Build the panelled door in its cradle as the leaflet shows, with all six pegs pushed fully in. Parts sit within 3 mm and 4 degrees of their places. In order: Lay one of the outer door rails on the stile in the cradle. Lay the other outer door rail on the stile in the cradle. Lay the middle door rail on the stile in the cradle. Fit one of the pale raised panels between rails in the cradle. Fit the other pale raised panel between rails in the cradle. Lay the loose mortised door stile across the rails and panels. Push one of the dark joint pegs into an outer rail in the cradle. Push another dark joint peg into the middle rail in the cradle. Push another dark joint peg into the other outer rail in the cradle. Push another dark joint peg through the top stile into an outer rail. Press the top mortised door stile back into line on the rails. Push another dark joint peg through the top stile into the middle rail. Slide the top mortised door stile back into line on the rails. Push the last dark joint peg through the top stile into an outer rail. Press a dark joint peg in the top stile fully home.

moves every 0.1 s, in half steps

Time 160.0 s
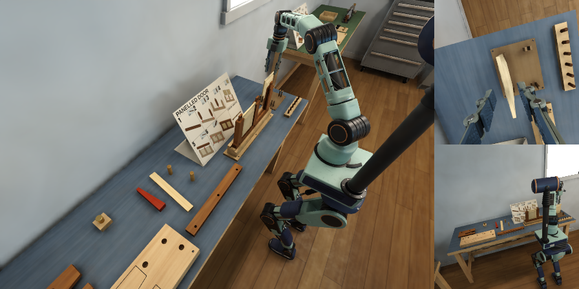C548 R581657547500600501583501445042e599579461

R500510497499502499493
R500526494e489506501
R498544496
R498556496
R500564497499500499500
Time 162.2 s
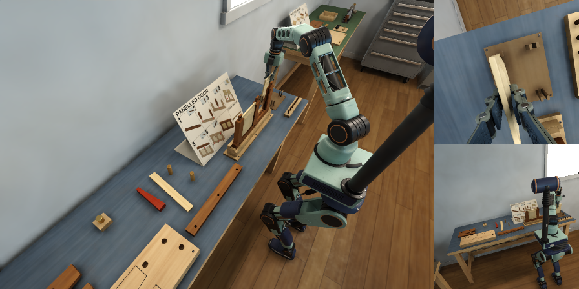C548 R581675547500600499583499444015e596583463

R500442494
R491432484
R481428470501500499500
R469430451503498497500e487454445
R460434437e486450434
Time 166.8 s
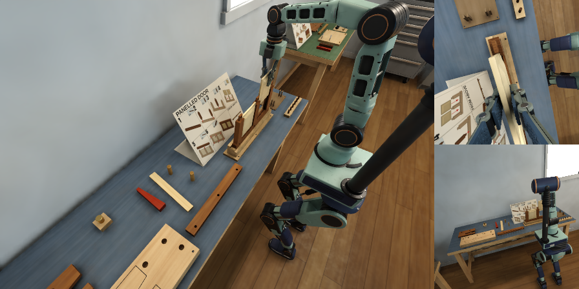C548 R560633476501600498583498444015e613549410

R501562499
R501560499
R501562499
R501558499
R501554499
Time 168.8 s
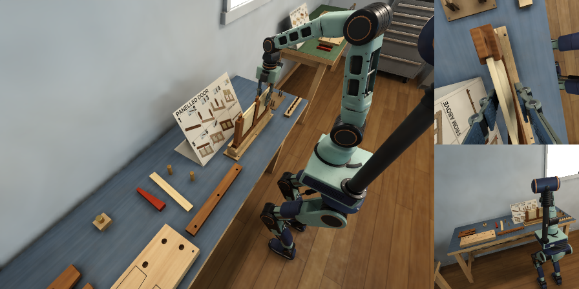C548 R560661476501600498583497444032e606551415

R500468500500500500504
R499442501
R497422500500498500507
R490416491
R479420478499496499505
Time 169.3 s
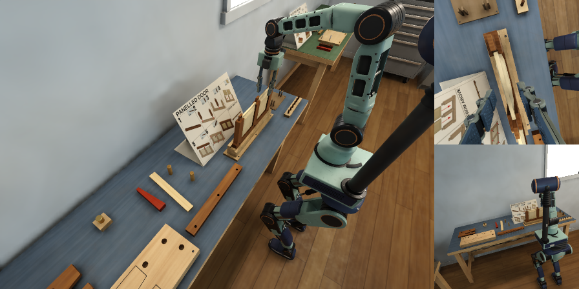C548 R558642475501600498583498445043e611549411

R462432461497492497500
R449442443496490496504
R441456428494492497500
R438468423496494499504
R436478416497494500500
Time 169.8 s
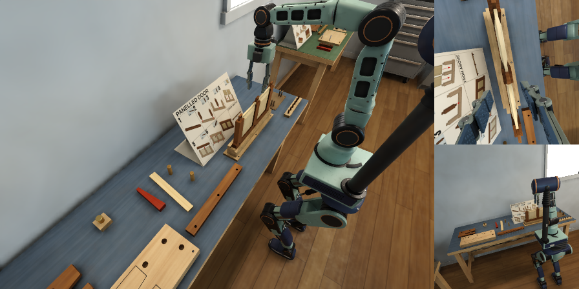C548 R544629457504600495587494451054e611549408

R439490413497494500504
R443498411497496500500
R444506412497498500503
R446512411
R445518408500498500503
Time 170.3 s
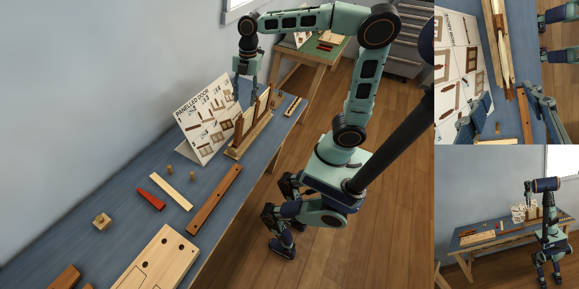C548 R530630435504600494588493454061e608549405

R450524409e475504483
R451532408e472506480
R456536412
R457540413500502503500
R458544412
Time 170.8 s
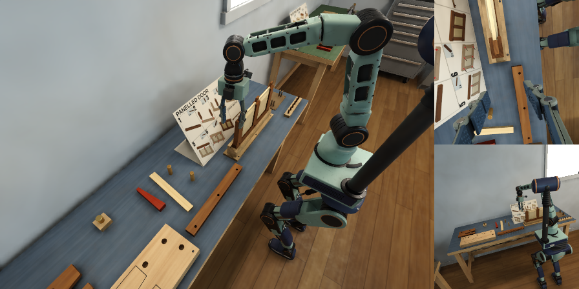C548 R516640407504600495588494454064e599551400

R461546414500502503500
R463552416500502503500
R464556414500504503500
R469558418
R470560419501502501500
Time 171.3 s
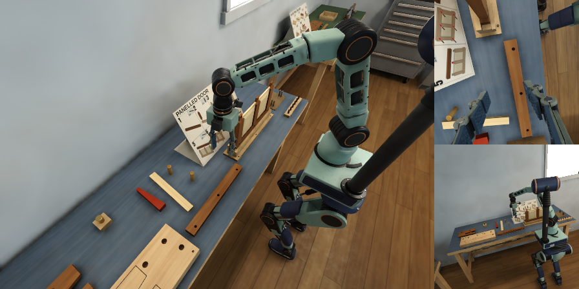C548 R506655384503600496587496451064e589556395

R471564418501504501500
R473568419500504503500
R475570423502504504500
R478570426503504503500
R481572429501504501500e459536455
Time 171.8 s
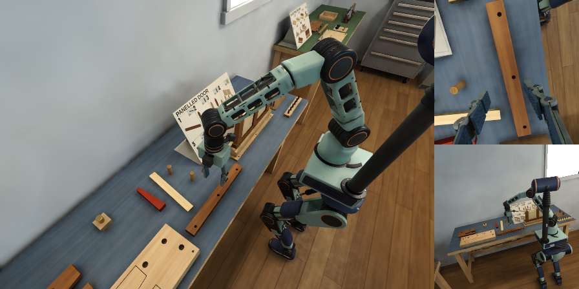C548 R499674363502600499585498448064e576564386

R482572439500504503500
R489570455500504503500
R491562474
R497546489
R501530496
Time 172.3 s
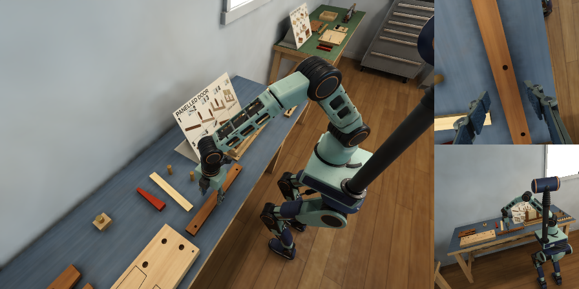C548 R497690354501600500584499446064e567573378

R501514499
hold
hold
hold
R500508500500500500493
R503518500499502499500
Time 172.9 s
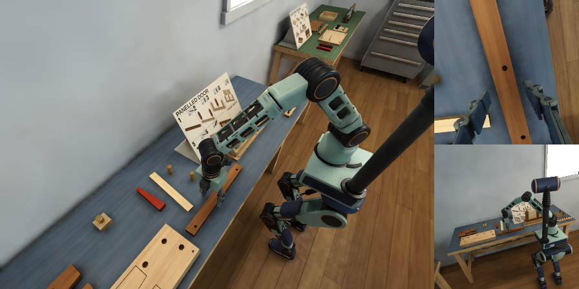C548 R497693354501600500584499446060e566573378

R504526498498502496500
R503526500
R501522499
R500514500
hold
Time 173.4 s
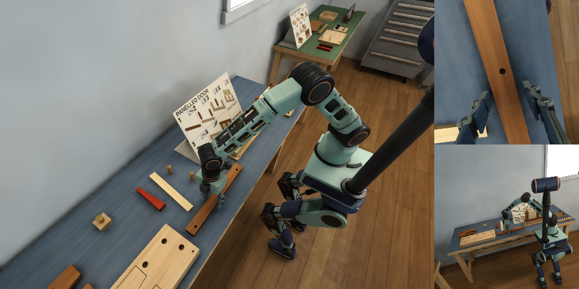C548 R498698353503600499584497445057e564576378

hold
R500500500500500500460
R500500500500500500460
R500500500500500500460
R500500500500500500460
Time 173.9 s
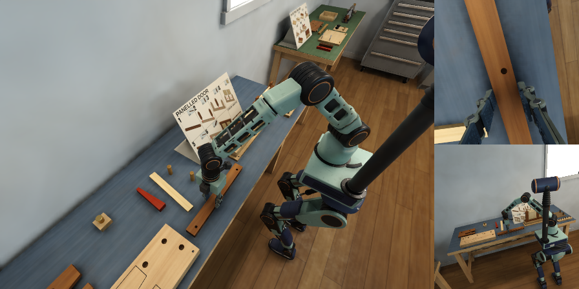C548 R498698353502600499584497445042e564576378

R500500500500500500460
R500500500500500500490
R500500500500500500490
R500500500500500500490
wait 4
R500490500
R500478500
R500458500
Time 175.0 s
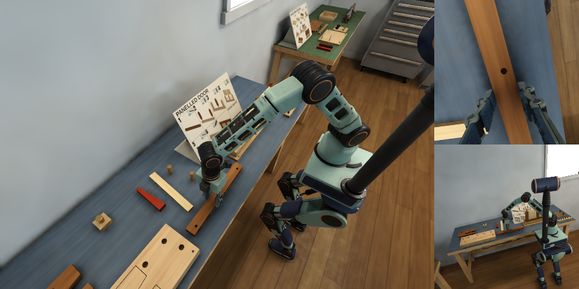C548 R498695353502600499584497445042e564575378

R501444501
R505432507500502503500
R508426515502504507500
R516424527503506511500
R520426531505508512500
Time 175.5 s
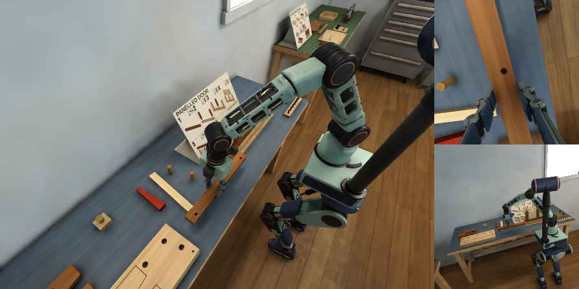C548 R500676358495600500582504442042e575565381

R519440530503508511500
R513462522503506508500
R505482510
hold
hold
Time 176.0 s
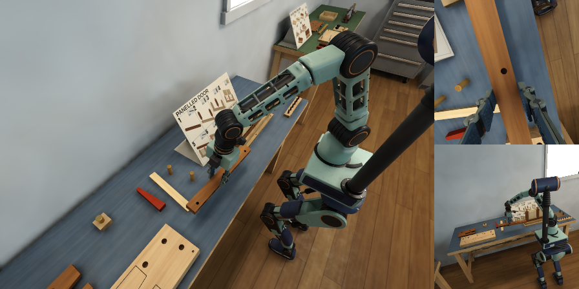C548 R502669361490600502579509440042e584559384

hold
hold
B495497500
B487492500
B478486500
B470481500
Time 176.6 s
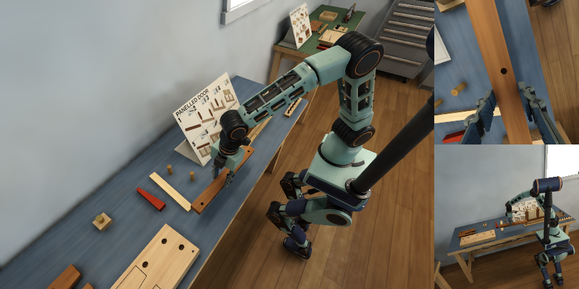C548 R508669361490600502579509440042e590559384

B462477499
B456473499
B451470499
B446466500
B443465500
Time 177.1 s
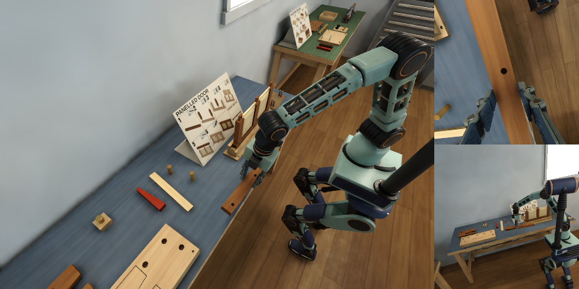C548 R537669361490600502579509439042e619559383

B442465499
B444466499
B446467499
B451469499
B455472499
